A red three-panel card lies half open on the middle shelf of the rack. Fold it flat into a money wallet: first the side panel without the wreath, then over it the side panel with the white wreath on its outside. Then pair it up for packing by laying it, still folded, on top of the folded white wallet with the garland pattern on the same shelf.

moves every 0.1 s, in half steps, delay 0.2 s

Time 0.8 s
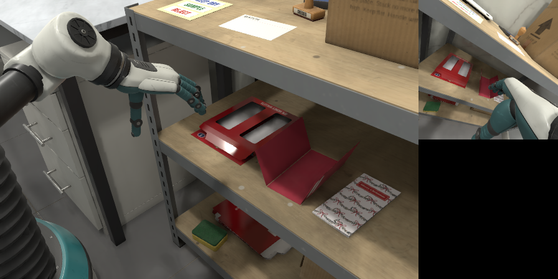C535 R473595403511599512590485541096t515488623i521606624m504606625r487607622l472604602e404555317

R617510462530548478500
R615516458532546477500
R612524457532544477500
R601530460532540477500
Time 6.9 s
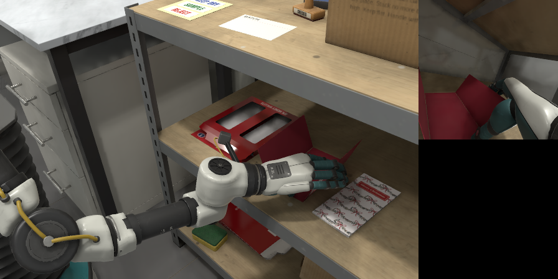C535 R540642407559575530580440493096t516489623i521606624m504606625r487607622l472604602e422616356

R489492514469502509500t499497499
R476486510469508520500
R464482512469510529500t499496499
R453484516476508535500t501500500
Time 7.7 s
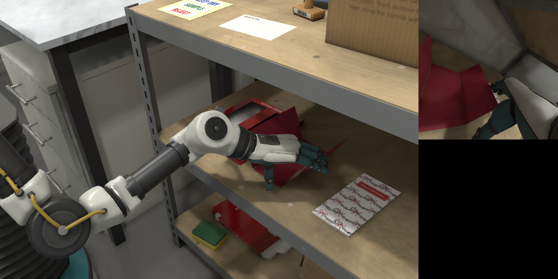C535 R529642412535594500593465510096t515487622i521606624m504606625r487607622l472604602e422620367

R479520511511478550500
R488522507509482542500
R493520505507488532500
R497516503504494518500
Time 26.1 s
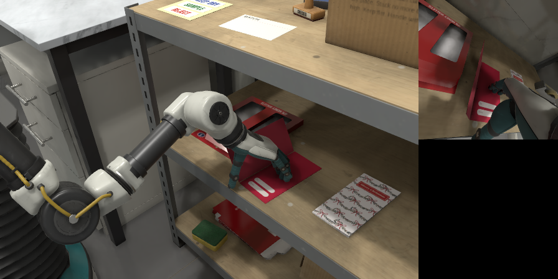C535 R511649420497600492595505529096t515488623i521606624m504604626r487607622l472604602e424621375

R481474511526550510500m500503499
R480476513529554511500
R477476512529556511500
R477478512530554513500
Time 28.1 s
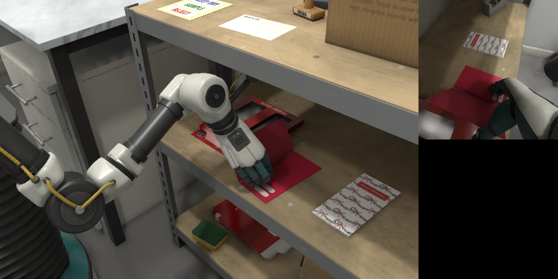C535 R510641431512578561553547430096t515488623i521606624m504606625r488604622l472604602e425621381

R510500498510546493500r498504499
R510500498510546493500r498505499
R512500497511546495500r498505499
R511500495511546495500r498506499
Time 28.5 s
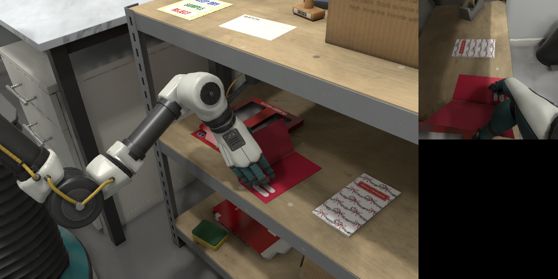C535 R513641431532574559534549420096t515488623i521606624m504606625r488605622l472604602e423622386

R510500493512548497500
R508500492512546497500r498506498
R508500492510542498500r497506498
R507502495508534499500
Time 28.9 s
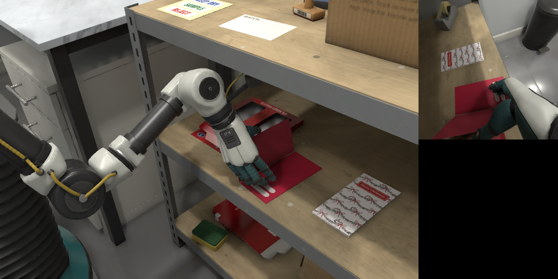C535 R516640429551570550510554416096t515488623i521606624m504606625r489605622l472604602e423622392

R503502497505524498500r496506498
R501502497504512498500
hold
hold
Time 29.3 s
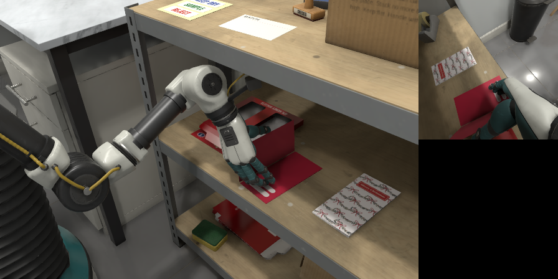C535 R518639428562567542493557418096t515488623i521606624m504606625r489606622l472604602e424621396

Rr496506499
hold
R498502496500498500500
R501502493496492500500r496506498
R508502483487484501500
R518500470477472503500
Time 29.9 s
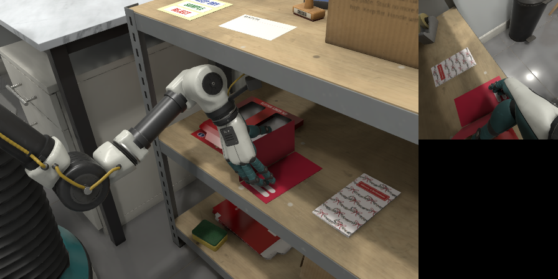C535 R519639427562567541493557418096t515488623i521606624m504606625r487606622l472604602e424621396

R525498463470464507500
R531498460466456508500r499505498
R532498464466456508500r501501499
R535502465465456511500r503496501
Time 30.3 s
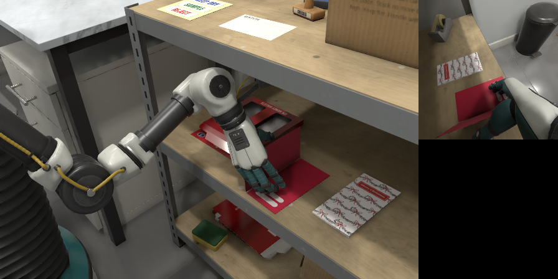C535 R522640422552575541507544410096t515488623i521606624m504606625r484612620l472604602e427620393

R533504470462460512500r503495502
R531508471460462513500
R526510480457464512500
R522510486456466510500
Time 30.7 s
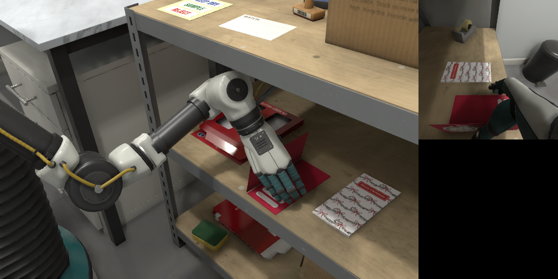C535 R528642415534588534531523408096t515488623i521606624m504606625r487608621l472604602e432617390

R517510495456468508500
R511512500455470507500
R508514503460476504500
R504514505470482502500
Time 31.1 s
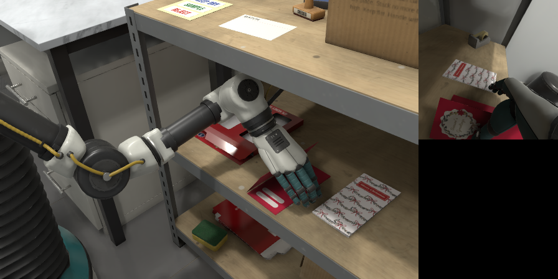C535 R532645412522597513550500414096t515488623i521606624m504606625r488607622l472604602e435614395

R503514501481490502500
R498510501
R496504500
R489502494
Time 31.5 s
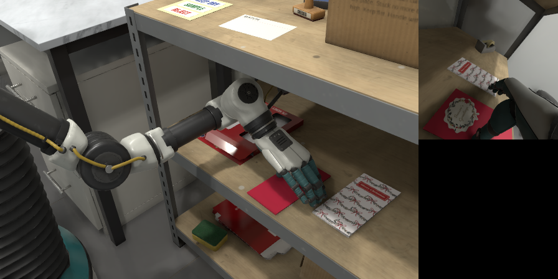C535 R534648412519598497560486421096t515488623i521606624m504606625r488607622l472604602e435613400

R480502485
R470502476
R460502467
R453500462t498501500
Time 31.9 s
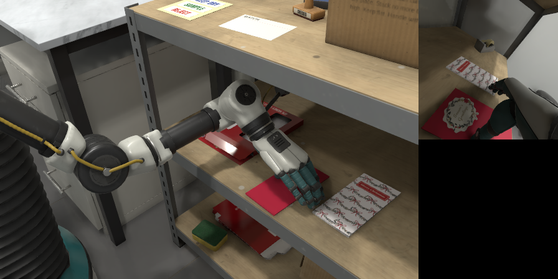C535 R532648410519598497560486421096t517487623i521606624m504606625r488607622l472604602e434614399

R454500459t497501500
R455500463
R463502470
R471502478t497502501
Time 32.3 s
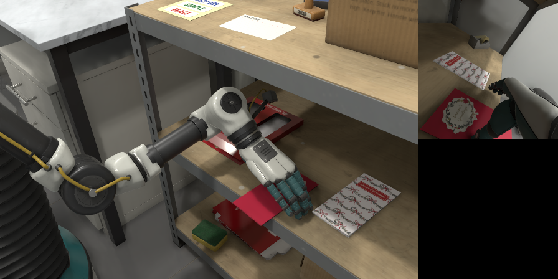C535 R524648404519598498560486421096t517486623i521606624m504606625r488607622l472604602e429619391

R483500486
R490500491t497503501
Rt497504501
hold
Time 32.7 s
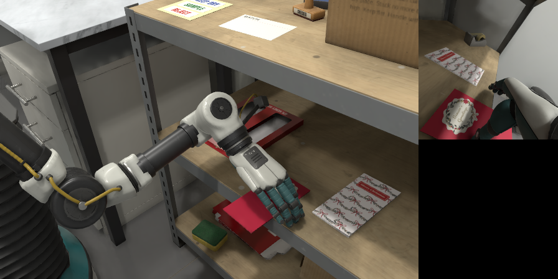C535 R520648400519598498559487421096t515486623i521606624m504606625r488607622l472604602e425621384

hold
hold
R495496498
R488492499502498499500
R472488497506498499500t498503501
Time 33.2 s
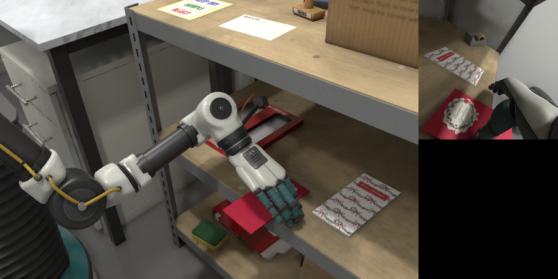C535 R519648400519598498559487421096t515487623i521606624m504606625r488607622l472604602e425621384

R458486494512498501500
R445490494517498504500t501499500
R443498494519496503500t502498499
R453504497516498502500
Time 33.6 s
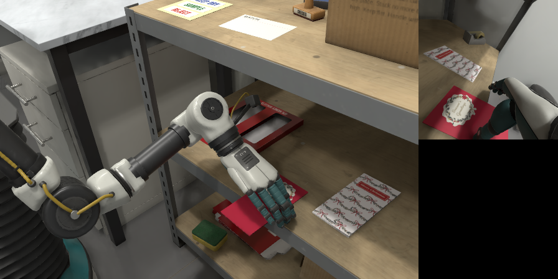C535 R514647399518598503560491421096t513490624i521606624m504606625r488607622l472604602e422622380

R471504498510498502500
R487502499t501499500
hold
hold
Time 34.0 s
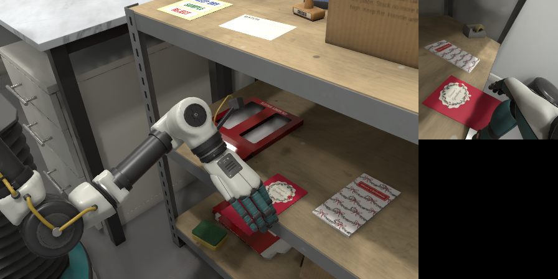C535 R506648399517598512562499421096t515488623i521606624m504606625r488607622l472604602e417623371

hold
R499500498
R499506498
R499514498500498500500
R499518498
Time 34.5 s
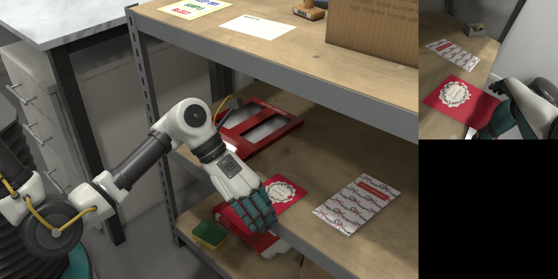C535 R506648399516598512562499422096t515488623i521606624m504606625r488607622l472604602e417623370

R499516498
R497510499
R498502501
hold
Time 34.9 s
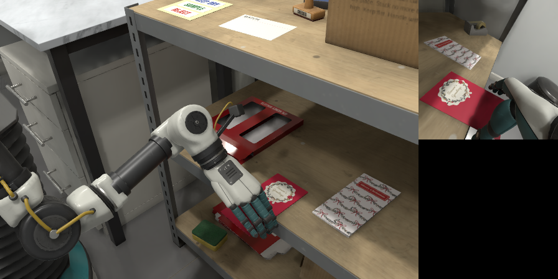C535 R506652399516598512563500422096t515488623i521606624m504606625r488607622l472604602e416624370

hold
Rt500510501i500495501m500494500r500494500l500496502
Rt500516501i500488501m500488500r500488500l500491505
Ri500486501m500488500r500488500
Rt500501500i500495500m500495500
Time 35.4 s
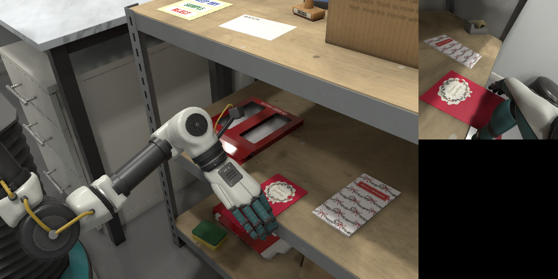C535 R506653399516598512563500422096t515491624i521604625m504605625r488605622l472603603e415624370

Rt500505501i500499501m500503500r500499500l501501499
Rt499509501i500498501m500503500l501501499
Rt499511501m500501500l500503499
Rt499510501i500494501m500498500l500496502
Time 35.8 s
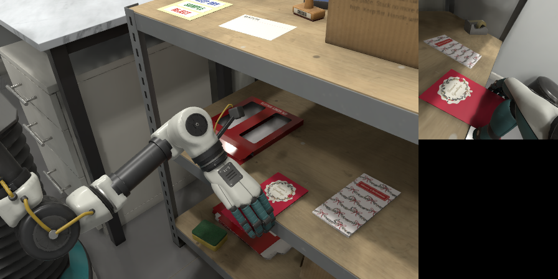C535 R506653399516598512563500422085t516497624i521597625m504596625r488595622l472596606e415624370

hold
Rm500498500l500502499
Rl500503499
Rl500503499
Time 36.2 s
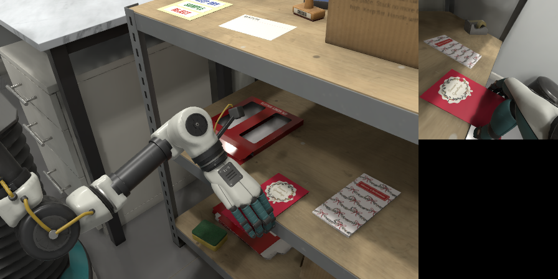C535 R506653399516598512563500422084t515499624i521598625m504597625r488597621l472596606e415624370

R498494501
R497490499501500497500
R500484500503500497500
R503478503503500497500t500509501l500502499
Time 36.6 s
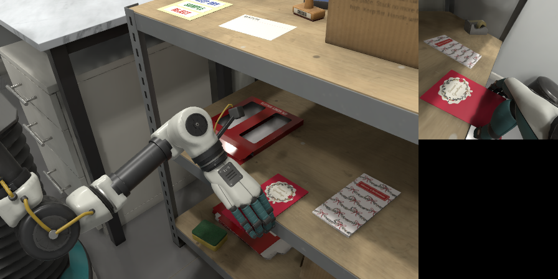C535 R506653399516598512563500422084t515499624i521598625m504597625r488597621l472599605e415624370

R512476508505500496500
R523476514504500494500
R532480519504500494500
R536484522502500495500
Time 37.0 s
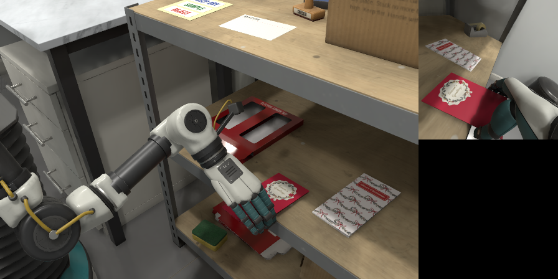C535 R507650399518597514563500422083t515499624i521598625m504597625r488597621l472601604e416623369

R533488521
R524490516501500497500
R513492510
R503494503
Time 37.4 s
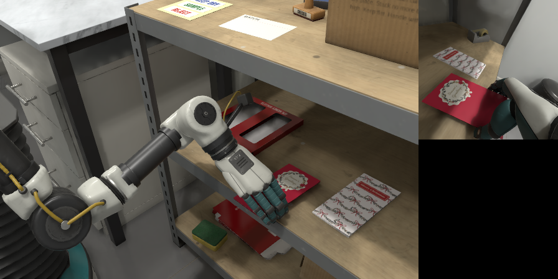C535 R514647403521596516563499422083t515499624i521598625m504596625r488596621l472602604e421622375

hold
Rt501509501i499494501
hold
R500496500
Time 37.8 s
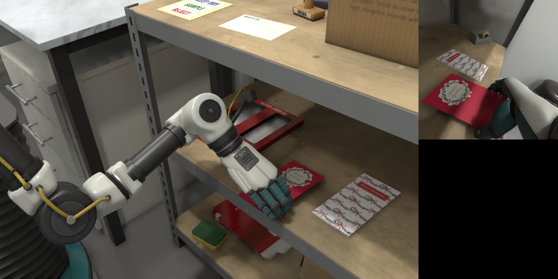C535 R516647404522596517563499422083t515499624i521598625m504596625r488596621l472602604e422622377

R510496498
R525494493
R548494485
R570496480
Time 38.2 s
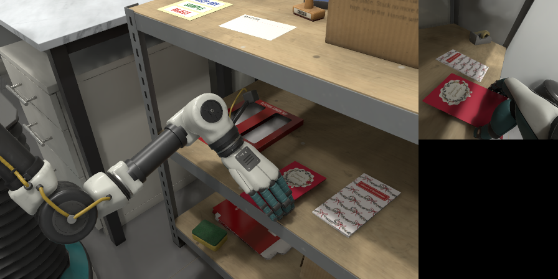C535 R517647404522596516563499422083t515499624i521599625m504596625r488596621l472602604e422622377

R584496477500502500500
R590494476
R594492474
R591494473501502497500
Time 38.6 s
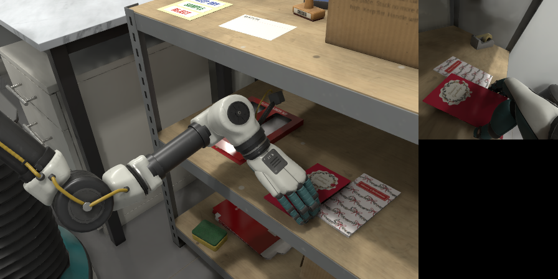C535 R531647400521596517562500422083t515499624i521599625m504596625r488596621l472602604e430617378

R579498476
R566500480499502498500
R543506488
R524510494
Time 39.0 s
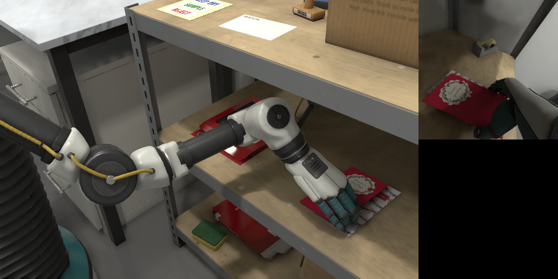C535 R548647396522596517561500421083t515499624i521599625m504596625r488596621l472602604e442608385

R506510499
R500504500
hold
hold
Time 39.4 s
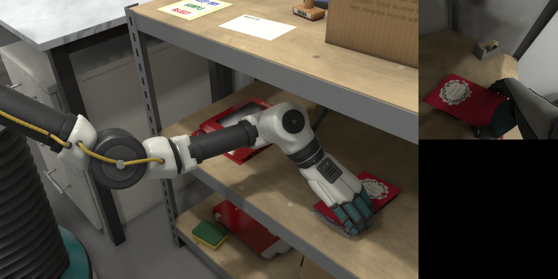C535 R553649394522596516561499421083t515499624i521599625m504596625r488596621l472602604e447604389

hold
Rt500504500i500497500
Rt500499500i500499500m500499500r500499500
Rt500498500i500502500m500502500r500502500l500502499
Rt500496500i500504500m500505500r500505500l500503498
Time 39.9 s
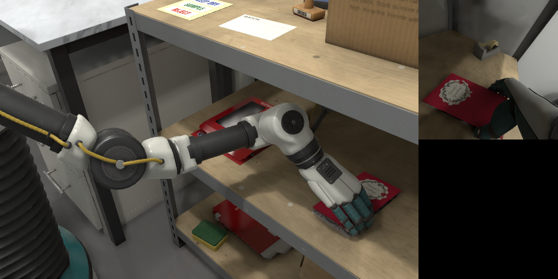C535 R553650394522596516561499421084t515499624i521599625m504597625r488597621l472602604e447604389

Rt500493500i500502501m500508500
Ri500502500m500507500r500506500l500501500
Rt500497500m500505500r499505500l499500500
Ri500499500r499504500
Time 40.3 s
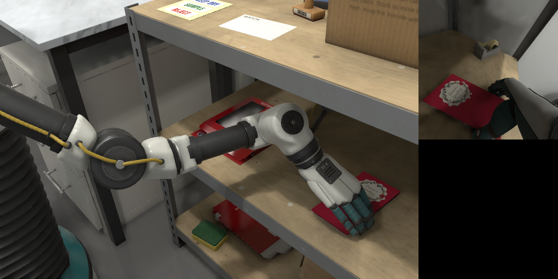C535 R553650395522596516561499421093t515494624i521603625m504601625r488601621l473603603e447604389

R497492499t500499500i500503499m500503500
R497486499r501500500
R487478490t500498499i501506498m500502500r500501500l500502499
R470470476m500499500r500501500
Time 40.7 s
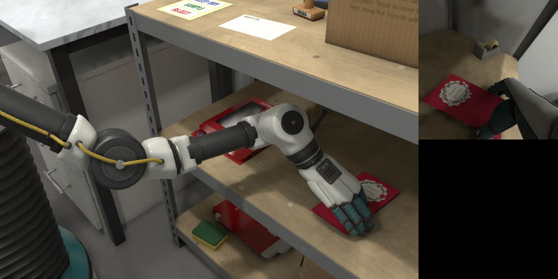C535 R553650395522596516561499421096t515490624i521600626m504606625r487606621l472603603e447604389

R447472458i500504499m500499500
R425476443t500499500
R409482433
R406484430
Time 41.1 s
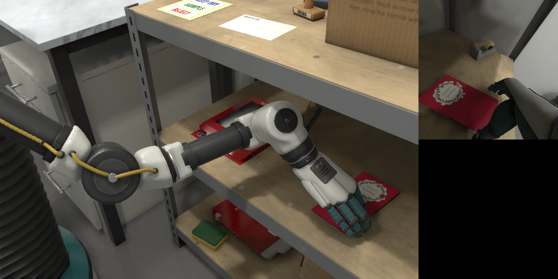C535 R548646390523596516561499421096t515489623i521603625m504607625r487607621l472605602e443607381

R419486439
R440490457
R463492475
R484494488
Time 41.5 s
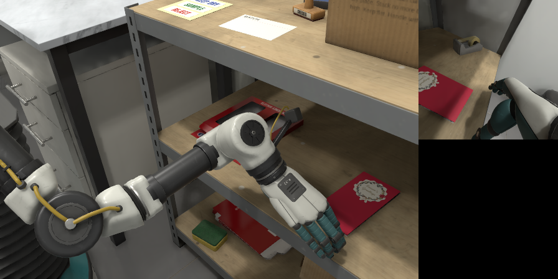C535 R532644378523596516561499421096t515488623i521606624m504607625r487607621l472605602e432609354

R494494496
hold
R498496501
hold
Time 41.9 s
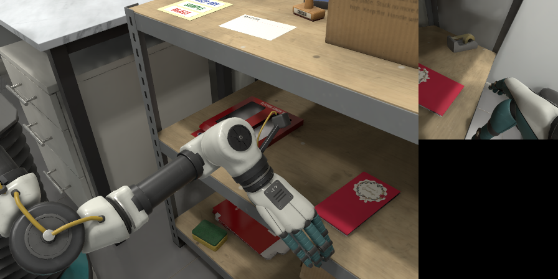C535 R527643375522596516561499421096t515488623i521606624m504607625r487607621l472605602e430605346

hold
hold
hold
hold
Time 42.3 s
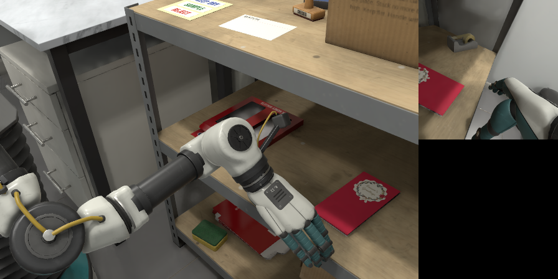C535 R527643375522596516561499421096t515488623i521606624m504607625r487607621l472605602e430605346

hold
hold
hold
hold
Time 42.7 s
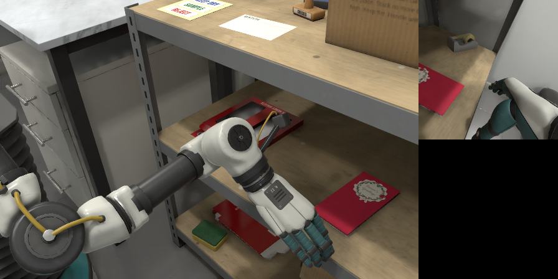C535 R527643375522596516561499421096t515488623i521606624m504607625r487607621l472605602e430605346

done
